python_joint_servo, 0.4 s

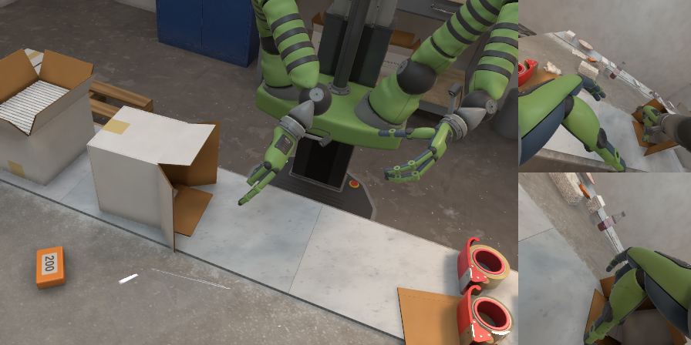R joints -21 40 11 100 85 -58 -103, 693 -68 925, 18 -46 -87, 98 8 16, 85, tips 15 -28 141, 15 110 144, 7 34 81. L joints 12 1 -3 133 97 32 -65, 552 205 1033, 24 -87 -44, -95 -30 6, 118, tips 15 27 141, 23 -110 144, 6 -110 144. Torso joints 366. Camera 1422 146 1661, -71 -19 -67, -36 93 11
right.servo_j([-0.365, 0.705, 0.195, 1.740, 1.489, -1.020, -1.803])
right.gripper.move(0.085)
right.move_thumb(0.015, -0.028, 0.141)
right.move_index(0.015, 0.110, 0.144)
right.move_middle(0.007, 0.034, 0.081)
left.servo_j([0.206, 0.018, -0.047, 2.319, 1.697, 0.563, -1.141])
left.gripper.move(0.118)
left.move_thumb(0.015, 0.027, 0.141)
left.move_index(0.023, -0.110, 0.144)
left.move_middle(0.006, -0.110, 0.144)
torso.move(0.366)

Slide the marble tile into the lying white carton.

finish()
